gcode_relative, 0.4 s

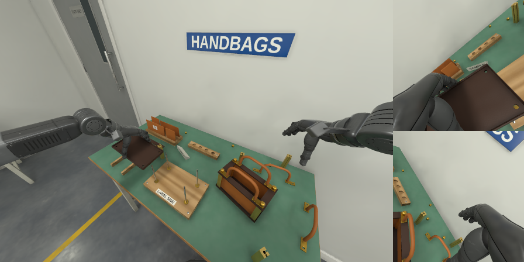R 422 -306 1104, 17 0 -98, 98 0 17, 96, tips 15 -12 123, 21 106 124, 4 106 125, -13 107 122, -28 104 102. L 509 291 986, 0 0 -100, -86 51 0, 96, tips 15 19 120, 21 -109 123, 4 -108 124, -12 -108 121, -28 -101 104. Base. Camera 95 4 1409, 79 4 -61, 4 -100 0

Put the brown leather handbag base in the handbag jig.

T2 G91 G1 X-37.1 Y-88.5 Z12.0
T2 M100 (thumb) -0.8 0.4 -1.0
T2 M100 (ring) 1.0 1.3 0.0
